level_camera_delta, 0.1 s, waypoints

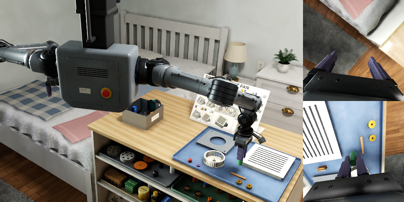R 444 909 1281, 1 100 0, -61 0 -80, 21. L -541 823 1752, 0 100 1, 98 0 -21, 94. Base. Camera 1004, 1 44 90, 100 -2 0

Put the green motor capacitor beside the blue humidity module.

R430490580500500500479 L500500500500500500500 B500500500
